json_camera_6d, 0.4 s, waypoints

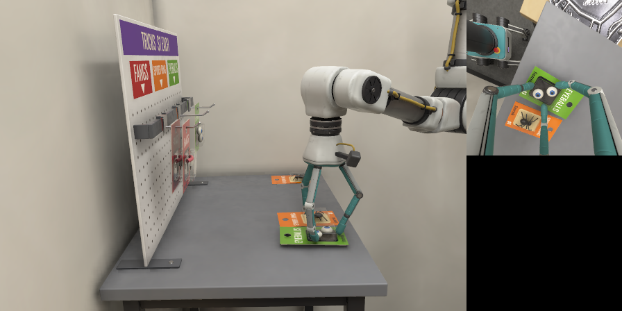R 185 153 774, 3 97 25, -99 1 10, 53, tips 0 -31 199, 29 17 199, -30 17 199. Base. Camera 1192, -5 -97 -25
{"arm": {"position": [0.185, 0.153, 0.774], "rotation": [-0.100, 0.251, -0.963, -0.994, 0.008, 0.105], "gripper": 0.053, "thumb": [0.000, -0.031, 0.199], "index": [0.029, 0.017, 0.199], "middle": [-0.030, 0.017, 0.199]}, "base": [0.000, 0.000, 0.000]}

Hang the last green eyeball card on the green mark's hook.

{"arm": {"position": [0.120, 0.052, 0.863], "rotation": [0.007, 0.104, -0.995, -0.898, -0.438, -0.052], "gripper": 0.039, "thumb": [0.000, -0.026, 0.198], "index": [0.020, 0.013, 0.197], "middle": [-0.020, 0.012, 0.197]}, "base": [0.000, 0.000, 0.000]}
